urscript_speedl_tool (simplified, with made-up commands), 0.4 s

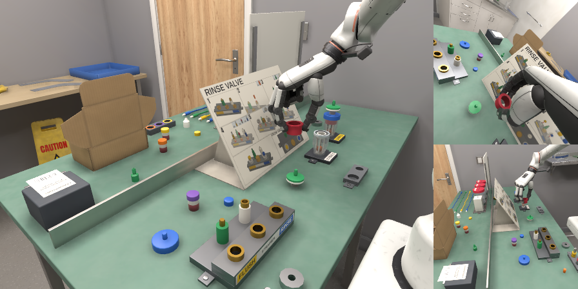R 206 290 739, -1 100 0, -98 -1 18, 33, tips 20 39 176, 33 93 178, 9 92 178, -15 61 79, -31 59 72. Base. Camera 452, -1 42 91, 100 3 0

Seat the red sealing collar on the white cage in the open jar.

speedl(in_tool([-0.197, -0.144, 0.007, -0.01, 0.01, -0.06]), a=5)
rq_move(221)
set_thumb([0.000, 0.000, 0.000])
set_index([0.000, 0.000, 0.000])
set_middle([0.000, 0.000, 0.000])
set_ring([0.000, 0.000, 0.000])
set_little([0.000, 0.000, 0.000])
set_base([0.000, 0.000, 0.000])
